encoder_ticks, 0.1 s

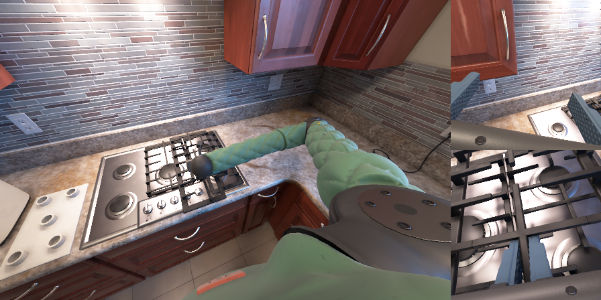R joints 63 49 -91 133 13 -89 -87, 655 -147 126, 75 -8 -66, -10 -99 1, 10. L joints -8 56 53 129 -88 56 -21, 562 575 578, 91 -40 -7, -41 -88 -26, 110. Torso joints 852. Base. Head -27 44. Camera 136 -36 699, 64 -34 -69, -46 -89 0
2769,2602,1013,3558,2201,1037,1057,10,1957,2682,2649,3513,1047,2690,1811,110,852,0,0,2048,1735,2543

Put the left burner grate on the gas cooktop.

2770,2530,1019,3526,2187,1010,1062,0,1956,2681,2650,3515,1046,2691,1811,110,852,0,0,2048,1735,2543
